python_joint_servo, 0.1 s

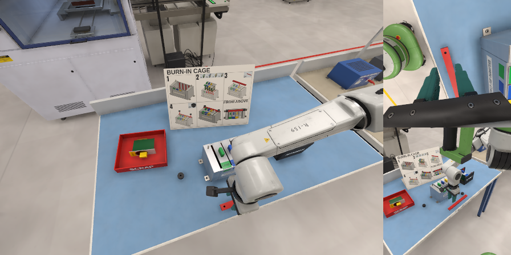R joints 54 85 -128 130 -121 65 0, 565 12 106, 0 0 -100, 100 -9 0, 33. Torso joints 617. Base. Camera 512 173 649, 56 -17 -81, -29 -96 0
arm.servo_j([0.944, 1.490, -2.241, 2.276, -2.111, 1.137, -0.002])
arm.gripper.move(0.033)
torso.move(0.617)
base.move(0.000, 0.000, 0.000)

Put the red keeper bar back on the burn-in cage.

arm.servo_j([0.919, 1.446, -2.303, 2.213, -2.169, 1.095, -0.078])
